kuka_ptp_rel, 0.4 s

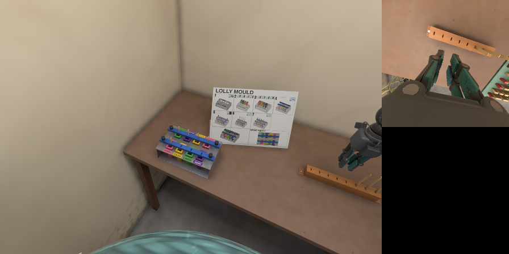R joints 129 49 30 106 109 57 43, 714 -375 197, 1 1 -100, -9 -100 -1, 18. Torso joints 729. Base. Camera 126 29 780, 66 26 -71, 37 -93 0

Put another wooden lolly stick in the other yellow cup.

PTP_REL {A1 -0.29, A2 4.85, A3 -1.40, A4 -6.09, A5 0.97, A6 2.44, A7 -9.75}
